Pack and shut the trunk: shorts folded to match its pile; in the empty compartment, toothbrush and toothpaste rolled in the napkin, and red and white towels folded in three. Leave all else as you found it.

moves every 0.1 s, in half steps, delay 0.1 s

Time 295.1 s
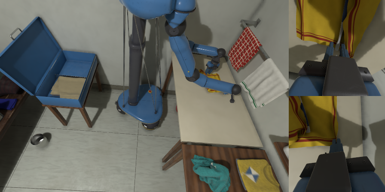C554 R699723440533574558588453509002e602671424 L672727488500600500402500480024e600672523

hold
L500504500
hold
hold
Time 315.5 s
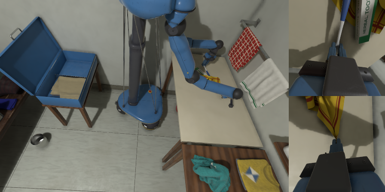C554 R690724428523579557593466510002e601670420 L668724515489599498403489480012e597676535

L498468510503500487500
L496468511504500489500
L498468510502500490500
L498482505
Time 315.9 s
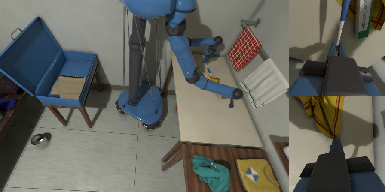C554 R690724428523579557593466510002e601670420 L668716518498600500402498480012e593678536

L499494503
L500500500500500500500
hold
L502502504500502500500
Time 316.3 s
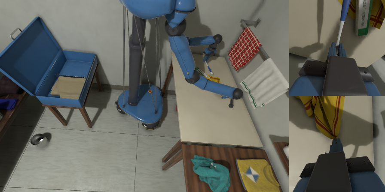C554 R690724428523579557594466510002e601670420 L668715518500600500402500480012e593678536

L516510523500508500500
L531522545500514500500
L538528555499516498500
L538528555499518498500
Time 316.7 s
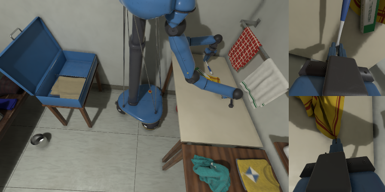C554 R690724428523579557593466510002e601670420 L673719525499600500401499487012e596676538

L539526552502518499500
L536526549502516499500
L522520531499510498500
L508516512499504498500
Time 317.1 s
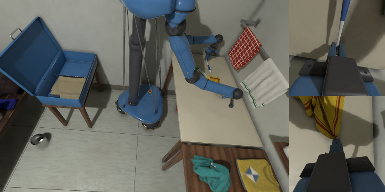C554 R690724428523579557594466510002e601670420 L681725536499600500400499500012e602674542

L504516504502504499500
L504516503
L503516501500502500500
L501516502500502500500
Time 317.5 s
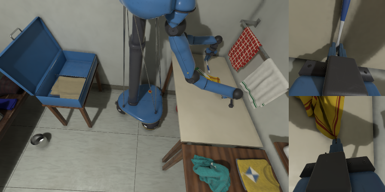C554 R690724428523579557593466510002e601670420 L682729537500600500400500502012e602673542

L501510502
hold
L500500500
hold
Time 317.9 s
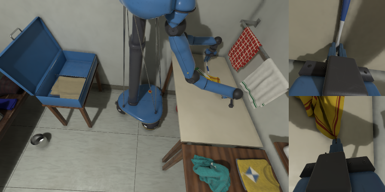C554 R690724428523579557593466510002e601670420 L682730537500600500400500503012e602673542

L500500500500500500518
hold
hold
hold
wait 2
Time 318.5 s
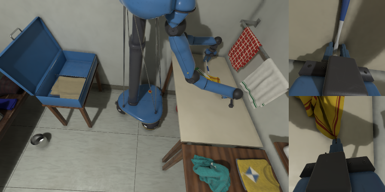C554 R690724428523579557594466510002e601670420 L682730537500600500400500503030e602673542

hold
hold
L499464498
L502432490
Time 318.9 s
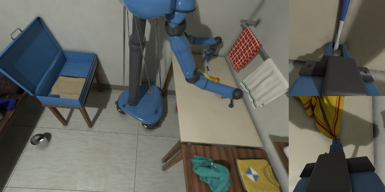C554 R690724428523579557594466510002e601670420 L682727537500600500400500503030e602673542

L511442463500500496500
L521468434499502494500
L526476422498502492500
L525476420500500491500
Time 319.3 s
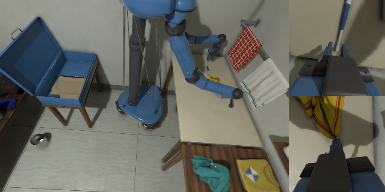C554 R690724428523579557593466510002e601670420 L685719527503600500400503504030e604672539

L525478420500500491500
L525476420500500491500
L523476421499500489500
L522478427497500490500
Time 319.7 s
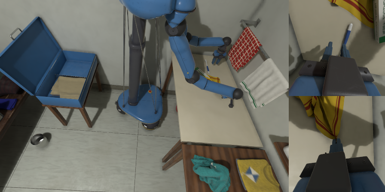C554 R690724428523579557594466510002e601670420 L692713507512599500401512504030e609667529

L513486455
L504496487
hold
hold
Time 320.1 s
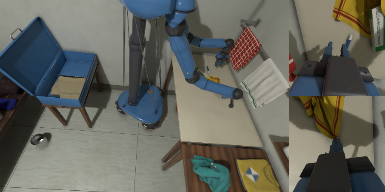C554 R690724428523579557594466510002e601670420 L693711501514599499401514504030e610666527

hold
hold
R498500501
R500500504 L500500504 B500498500
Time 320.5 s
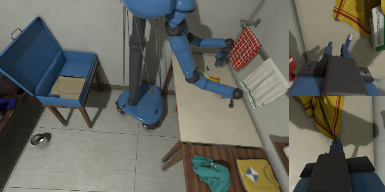C554 R690724428523579557594466510002e601670420 L693711501514599499401514504030e610666527

R500498509 L500500509 B500496500
R498498510 L498498510 B501495500
R499500512 L496498511 B501494500
R500500513 L498500514 B501492500
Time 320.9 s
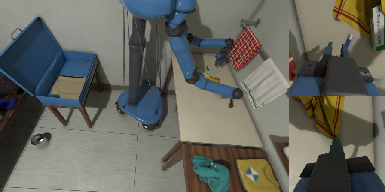C554 R690724428523579557593466510002e601671419 L693711502514599499401514504030e610666526

R498500519 L500500518 B501491500
R497500521 L499500521 B501490500
R497500521 L497500521 B501489500
R498498523 L496500524 B501488500
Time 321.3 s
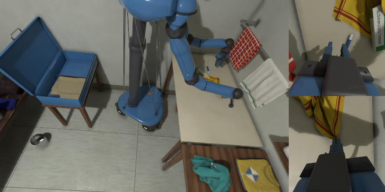C554 R690724428523579557594466510002e600672417 L693711502514599499401514504030e610667523

R499498525 L497498526 B501487500
R498500528 L498498528 B501486500
R498500528 L498500528 B501486499
R497500530 L496500529 B502485499
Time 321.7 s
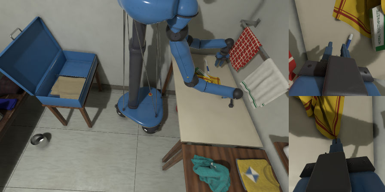C554 R690724428523579557594466510002e599673413 L693711501514599499401514504030e609669520

R497498530 L497500530 B502485500
R497500530 L498500532 B501484500
R498500532 L498500532 B501484500
R498498532 L498498532 B502484500
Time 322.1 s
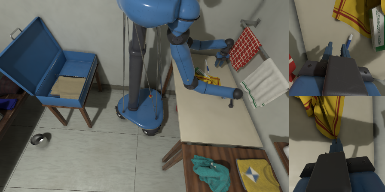C554 R690724428523579557594466510002e598674409 L693711501514599499401514504030e608670516

R497498530 L498498532 B502484500
R497500530 L498500532 B501484500
R498500532 L497500530 B501484500
R497498530 L495500531 B502485499
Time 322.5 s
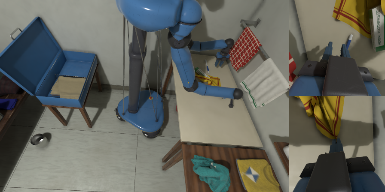C554 R690724428523579557594466510002e597675404 L693711501514599499401514504030e608671511

R496498529 L497498530 B502485500
R498500528 L498498528 B501486500
R498500528 L498500528 B501487500
R497500526 L496500524 B501488500
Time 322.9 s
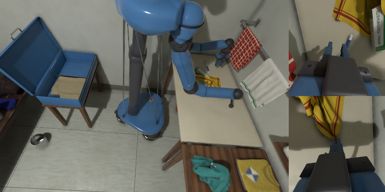C554 R690724427523579557594466510002e597676401 L693711501514599499401514504030e608671508

R498498523 L498500523 B501488500
R497498521 L499500521 B501489500
R497500517 L498500519 B501491500
R498500514 L499500516 B501492499
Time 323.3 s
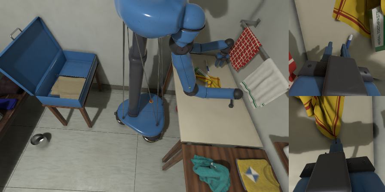C554 R690724427523579557594466510002e596676397 L693711501514599499401514504030e608672505

R499498516 L498500514 B501493499
R500498513 L499498512 B501494500
R499500507 L499498507 B500496501
R500500504 L500500504 B500497500
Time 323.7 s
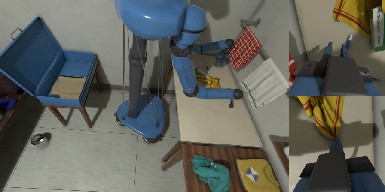C554 R690724427523579557594466510002e596676395 L694711501514599499401514504030e608672503

L499500503
hold
hold
hold
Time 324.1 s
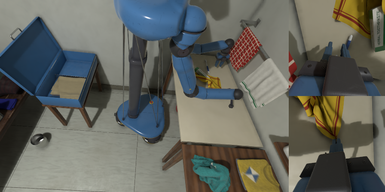C554 R690724427523579557594466509002e596676395 L694711501514599499401514504030e608672503

L508514476500504504497
L514530453501508511500
L519536444502508513500
L520534445503508510500
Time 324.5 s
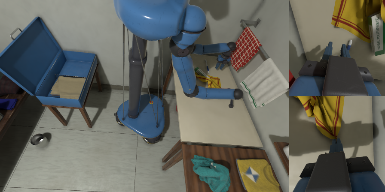C554 R690724427523579557594466509002e596676395 L696717492507600499401507509030e613668499

L518534446501508511500
L518534446501508511500
L519532448500510509500
L516532452500508509500
